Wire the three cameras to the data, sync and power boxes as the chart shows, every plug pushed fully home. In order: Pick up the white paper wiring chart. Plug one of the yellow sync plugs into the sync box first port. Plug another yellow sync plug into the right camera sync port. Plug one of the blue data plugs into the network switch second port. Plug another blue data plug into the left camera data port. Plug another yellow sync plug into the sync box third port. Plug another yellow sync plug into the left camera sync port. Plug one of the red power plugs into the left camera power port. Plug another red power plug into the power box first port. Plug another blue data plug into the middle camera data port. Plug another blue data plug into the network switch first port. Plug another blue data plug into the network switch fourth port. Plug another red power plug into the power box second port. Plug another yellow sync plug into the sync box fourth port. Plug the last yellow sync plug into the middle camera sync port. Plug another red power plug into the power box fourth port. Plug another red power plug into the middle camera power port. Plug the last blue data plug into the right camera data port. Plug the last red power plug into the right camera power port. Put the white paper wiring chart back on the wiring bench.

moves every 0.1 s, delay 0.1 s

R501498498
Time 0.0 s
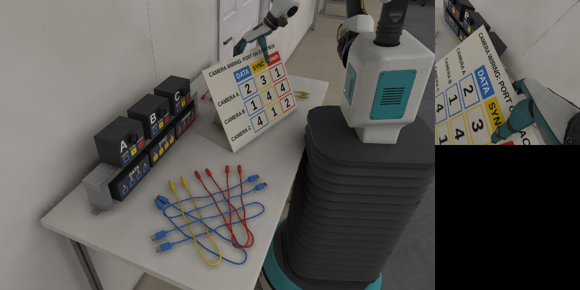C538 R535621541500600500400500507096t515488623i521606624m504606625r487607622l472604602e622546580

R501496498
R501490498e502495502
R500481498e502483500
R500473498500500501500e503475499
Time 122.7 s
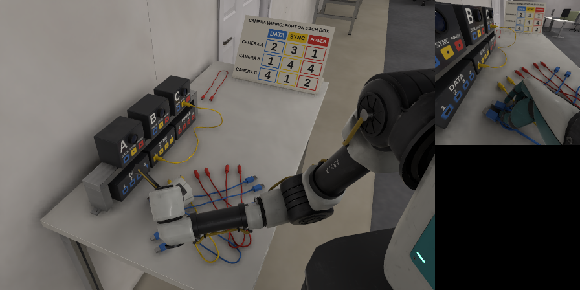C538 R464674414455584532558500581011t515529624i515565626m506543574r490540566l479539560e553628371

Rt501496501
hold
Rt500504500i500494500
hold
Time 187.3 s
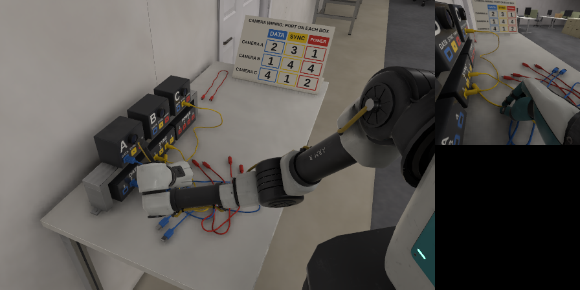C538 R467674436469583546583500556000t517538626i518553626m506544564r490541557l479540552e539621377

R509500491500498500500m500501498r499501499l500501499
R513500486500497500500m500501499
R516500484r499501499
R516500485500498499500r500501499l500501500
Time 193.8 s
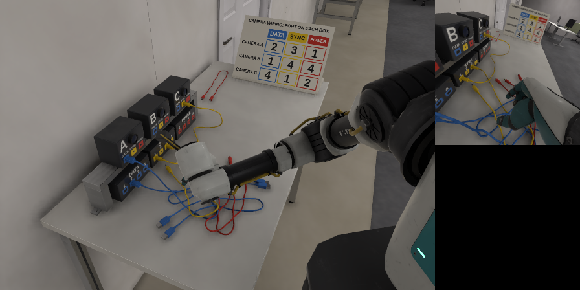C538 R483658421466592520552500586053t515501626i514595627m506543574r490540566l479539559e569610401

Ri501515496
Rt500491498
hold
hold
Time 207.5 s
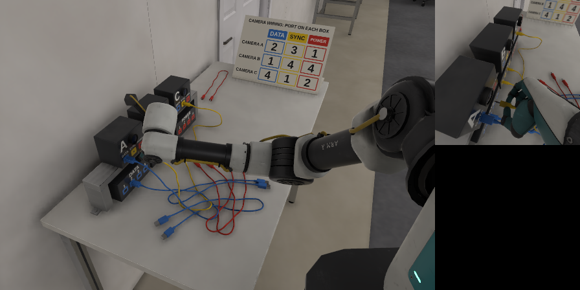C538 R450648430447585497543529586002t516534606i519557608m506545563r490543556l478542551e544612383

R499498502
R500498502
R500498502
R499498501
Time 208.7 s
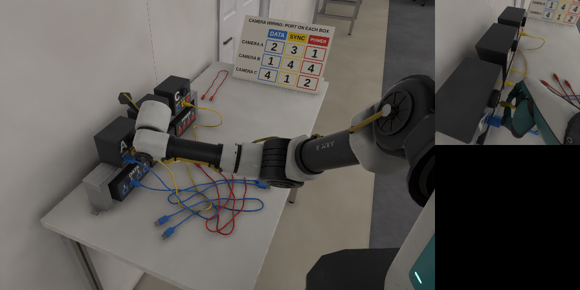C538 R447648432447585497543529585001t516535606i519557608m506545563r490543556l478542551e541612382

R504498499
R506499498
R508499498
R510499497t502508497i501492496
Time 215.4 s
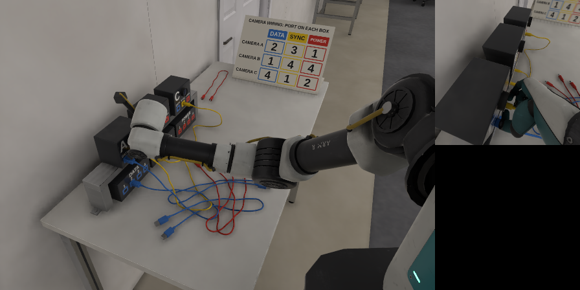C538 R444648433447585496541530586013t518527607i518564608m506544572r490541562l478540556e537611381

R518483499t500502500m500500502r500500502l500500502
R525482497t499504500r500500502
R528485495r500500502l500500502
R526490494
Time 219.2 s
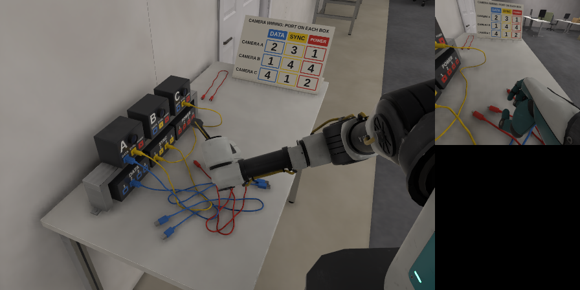C538 R500668450466586538574500568011t517529607i518565608m506544574r490540566l479539560e578608393

R487525513
R490521509
R496515504
R501511501501499501500
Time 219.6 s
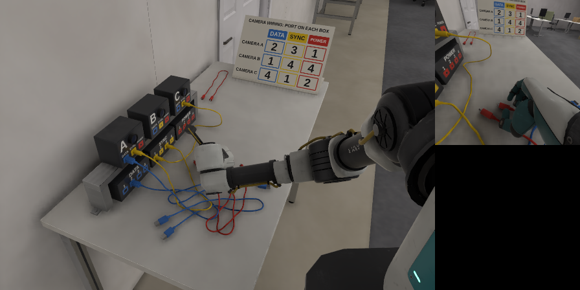C538 R496676453466586537574500568010t517529607i518564608m506544574r490540566l479539560e569615385

R503507499
R503505500
hold
hold
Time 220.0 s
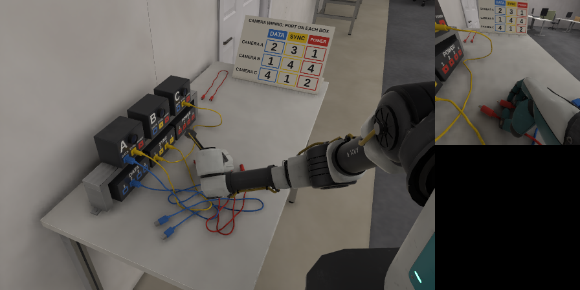C538 R496679453465586538573500568010t518529607i518564608m506544574r490540566l479539560e568616384

hold
hold
Rt500504500i500495500
hold
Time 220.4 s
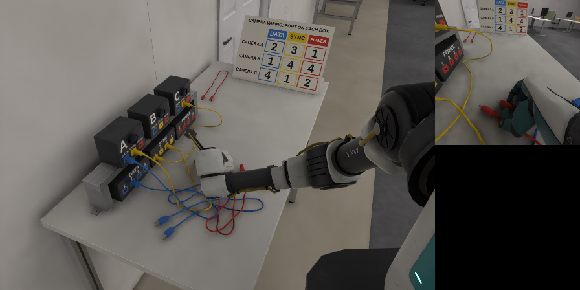C538 R496679453465586537573500568009t518530607i518563608m506544574r490540566l479539560e568616384

Rt500504500i501495500
Rt500503500i501495500
Ri501495500
Rt500499499i500499499
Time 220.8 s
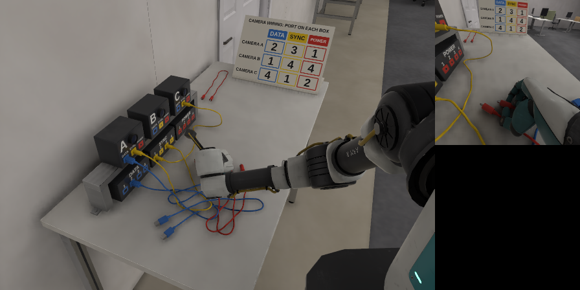C538 R496679453465586538573500568003t518533607i519558609m506544574r490540566l479539560e568616384

Rt500502498i500496498m500500499r500500499l500500499
Rt500505497i501494496m500500497r500500497l500500497
Rt500507497i501493497l501500497
Rm500500497r500500497
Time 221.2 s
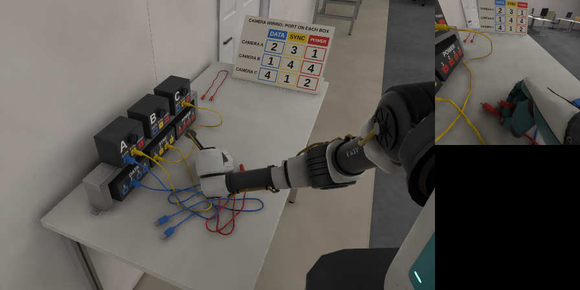C538 R496679453465586537573500568002t518534606i519557608m506544571r490540563l479539557e568616384

Rt500503499i501496499m500500497r500500497l501501497
Ri501496498m500500497
Rt500504499i501495498m500500497r500500497l500500498
Rt500503499i500496498m500500497r500500497l500500498
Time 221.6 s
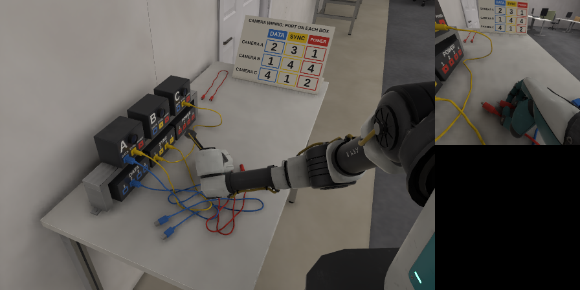C538 R496679453465586538573500568002t518534606i519557608m506544568r490540561l479540555e568616384

Rm500500497r500501498
Rt500504498i501495498l500501499
hold
Rt500505497i501494497m500501499r499501499l500501499
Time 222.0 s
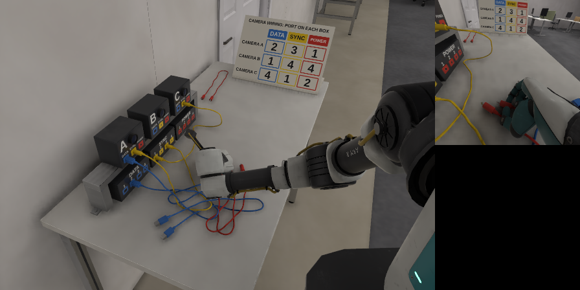C538 R496679453465586538573500568002t518534606i519557608m506544565r490541559l479540553e568616384

R502497499t500506497i501492496
R502493499t500505498i501494497m500501498r500501498l500501499
R503486499i501493497l500501499
R503479500i501494497r500501499l500501499
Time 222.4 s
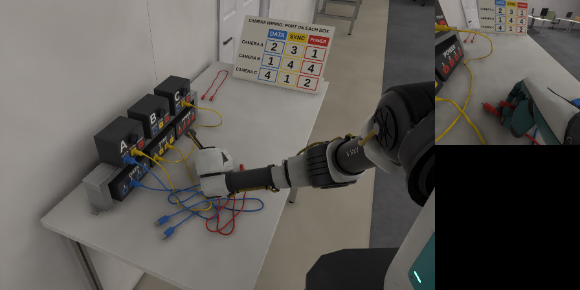C538 R496676453465586537573500568002t518534606i519557608m507545563r490542557l478542552e569616385

R501468498500500500500r500501499
R498457496499498500500
R491453490498494500500r500501499
R482455484497489500500t500506497i501493496
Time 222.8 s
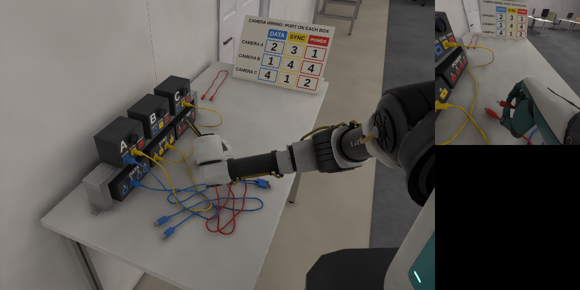C538 R494663451464586535571501571002t518534606i519557608m507545563r490543556l478542551e573607393

R474460478496486500500t501508496i502492495
R470464474495485501500t501509496i502491495
R468469474493485503500i502490495
R465472476492485505500t501505498i501494497
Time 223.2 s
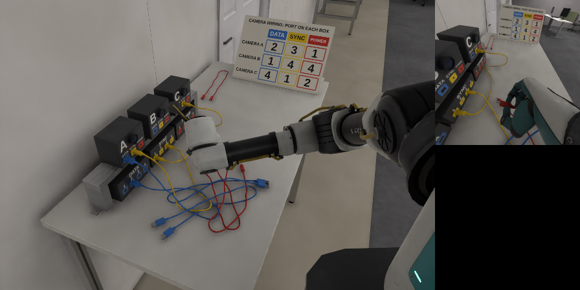C538 R481650441457588521555507583002t517534606i519556608m507545563r490543556l478542551e571601399

R462480481492487507500
R460490488492490508500
R464500496493494507500i500494497
R470505502495497506500
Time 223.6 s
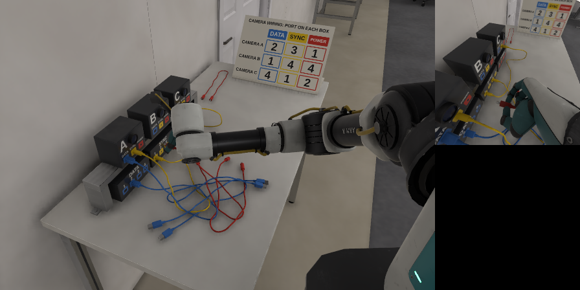C538 R463646435447585504541522589002t518534606i519556609m507545563r490543556l478542551e562605395

R477507505t501506497i501493496
R482506507t501507496i501492495
R490504505t501509496i501491495
Rt501507497i501493496
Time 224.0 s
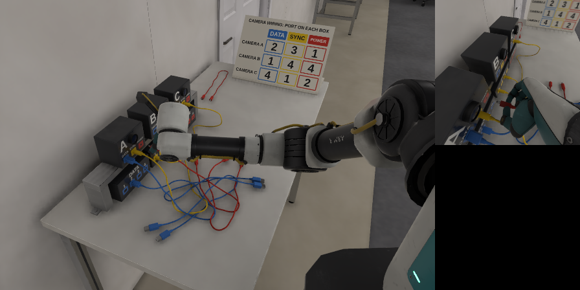C538 R455649437445584502540524589002t517534606i518556608m507545563r490543556l478542551e553610389

Rt501505498i501494497
hold
hold
hold
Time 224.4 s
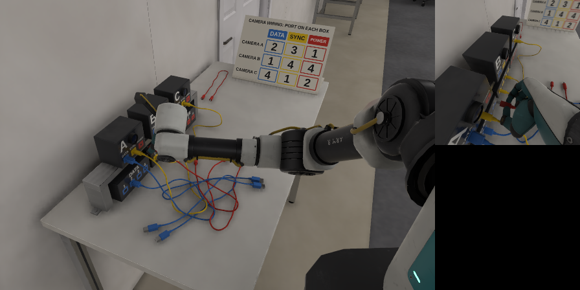C538 R455649437445583503540524589002t518534606i518556609m507545563r490543556l478542551e552610388

hold
R499498502499502497500
R495498504497504494500
R492497504497503494500
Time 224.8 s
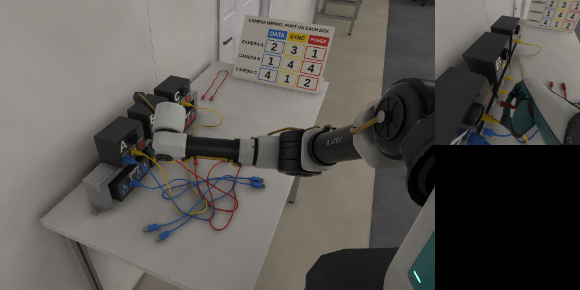C538 R453649439449586502544524587002t518534606i518556609m507545563r490543556l478542551e547610386

R494498502
R497498502
R500498502
R501498502
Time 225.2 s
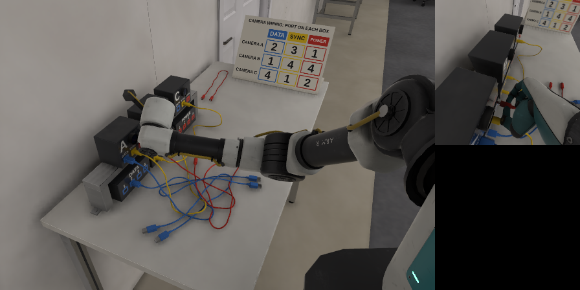C538 R451648439451587501544524586002t518534606i518556609m507545563r490543556l478542551e542610384

R500499501
R499499501
R499498501
hold
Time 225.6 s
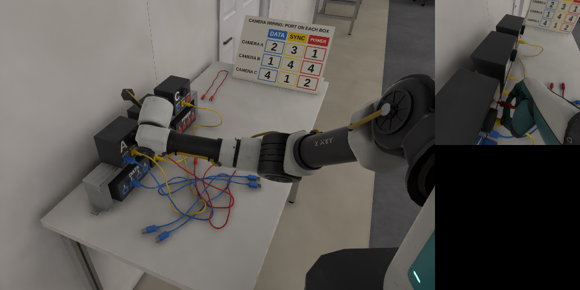C538 R450648440451587502544524586002t517534606i518557609m507545563r490543556l478542551e540610383

Rt501506497i501493496
Rt502507497i502492495
Rt502508496i502491494
Rt502509496i502490494
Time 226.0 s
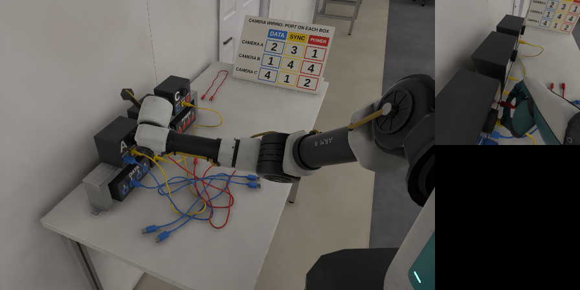C538 R450648440451587502544524586002t517534606i519556608m507545563r490543556l478542551e539610383

R502498500t502513494i502487492
Rt503520489i504481487m500500501r500500501
R501498501t504522487i505479485
R500497501t504522486i504478484m500499500r499500500
